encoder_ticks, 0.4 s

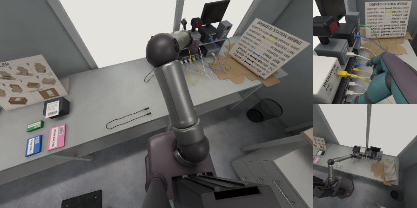R joints -21 49 -46 79 -2 23 98, 732 -170 235, 59 4 -81, 7 -100 1, 60, tips 15 -4 125, 15 100 126, 6 43 74, -10 40 66, -21 39 59. Torso joints 683. Base. Head -6 61. Camera 8 147 751, 48 -5 -87, -11 -99 0
1811,2605,1520,2946,2029,2311,3166,60,15,-4,125,15,100,126,6,43,74,-10,40,66,-21,39,59,683,0,0,2048,1976,2740

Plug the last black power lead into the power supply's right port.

1811,2605,1520,2946,2029,2311,3166,70,16,-12,123,15,105,124,6,43,74,-10,41,66,-21,39,59,683,0,0,2048,1976,2740
